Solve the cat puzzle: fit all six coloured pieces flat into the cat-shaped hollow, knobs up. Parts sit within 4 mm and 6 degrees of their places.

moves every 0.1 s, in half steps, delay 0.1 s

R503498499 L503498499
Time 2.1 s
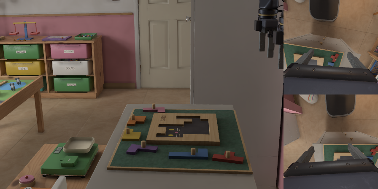C517 R618580622500600500496500400110e690502649 L610578540500600500496500400110e677501503

B502500504
B506500513
B512500526
B517501539
B523501552
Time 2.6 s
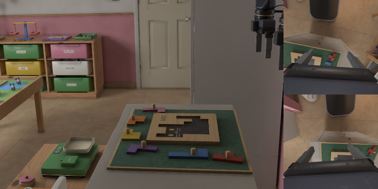C517 R609580612500600500505500400110e679502646 L608578531500600500505500400110e677501500

B527501561
L501500498 B531502569
R500500500 B532502572
B534502576
B534503576
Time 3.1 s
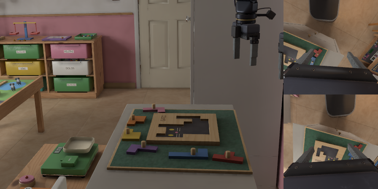C517 R586580585500600500528500404110e645502633 L605578505500600500528500404110e680501491

B533503574
B530502568
B527501563
B522501551
B518501541
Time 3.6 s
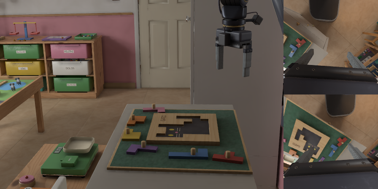C517 R572580551500600500551500414110e617502612 L609578478500600500551500414110e685501483

B513501529
B507500516
hold
hold
hold
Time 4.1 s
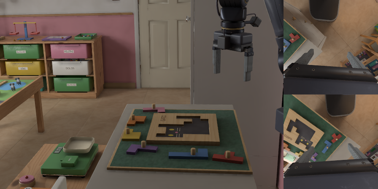C517 R570580543500600500556500417110e611502607 L611578472500600500556500417110e687501481

hold
hold
R497506501500498500460
R491516499500494500460
R472538492500484500460
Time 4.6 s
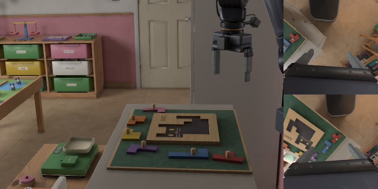C517 R568581543500600500557500418110e610502606 L611578472500600500556500417110e687501481

R453560484500476500500
R434578481500466500500
R423584479499460502460
R420586477499458502460
R424586477499460502470
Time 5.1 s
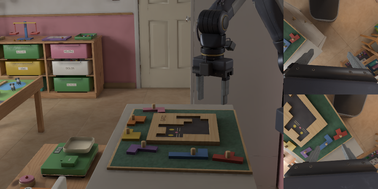C517 R551602537501600500580500440056e593509594 L611578472500600500556500417110e687501481

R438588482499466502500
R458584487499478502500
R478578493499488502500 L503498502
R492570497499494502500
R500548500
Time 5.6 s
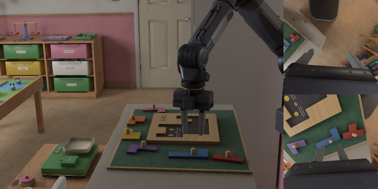C517 R540624534501600500590499456040e580521585 L611578472500600500556500417110e687501481

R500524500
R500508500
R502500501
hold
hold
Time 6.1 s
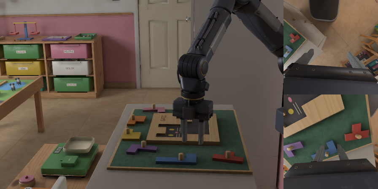C517 R540628534500600500590500456040e578522585 L611578472500600500556500417110e687501481

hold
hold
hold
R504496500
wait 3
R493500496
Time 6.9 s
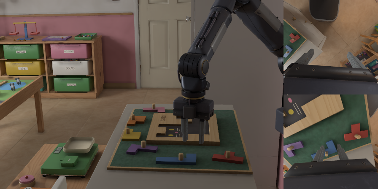C517 R540627534500600500590500456040e579522585 L611578472500600500556500417110e687501481

R486500489
R471506474
R459512464
R461522468
R472530477
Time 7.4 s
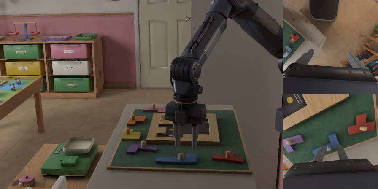C517 R531631527501600500590500456040e574529579 L611578472500600500556500417110e687501481

R487532491
R497528498499500502478
R500518500
R502510501
hold
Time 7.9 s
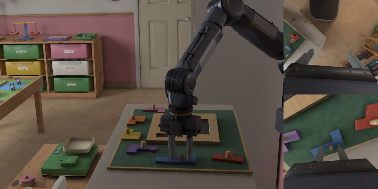C517 R530637526500600500590500456038e571533576 L611578472500600500556500417110e687501481

hold
R502498501500500500476
hold
hold
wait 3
R503490499
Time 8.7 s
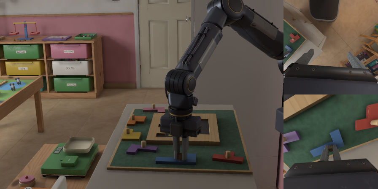C517 R530637526500600500590500456013e571533576 L611578472500600500556500417110e687501481

R502480501
R505460508
R508444517
R518440542
R528452571
